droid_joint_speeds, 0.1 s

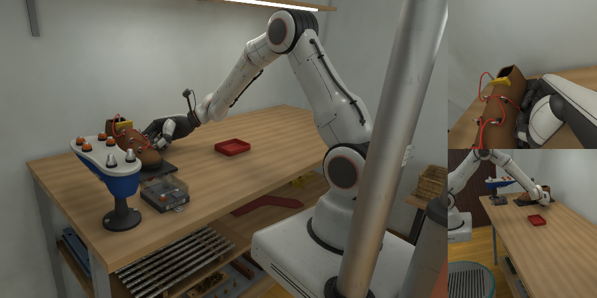R joints 0 36 99 72 53 -65, 709 238 33, -16 80 -57, 99 12 -11, 4, tips 24 48 154, 25 85 157, 9 62 105, -14 57 94, -30 56 85. Torso joints 390. Base. Camera -253 597 445, 75 -55 -37, -58 -82 4

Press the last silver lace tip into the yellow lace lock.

[0.00, 0.00, 0.00, 0.00, 0.00, 0.00, 1.00, 0.000, 0.020, 0.000, 0.000, -0.020, 0.000, 0.000, 0.000, 0.000, 0.000, 0.000, 0.000, 0.000, 0.000, 0.000, 0.000, 0.000, 0.000, 0.00]
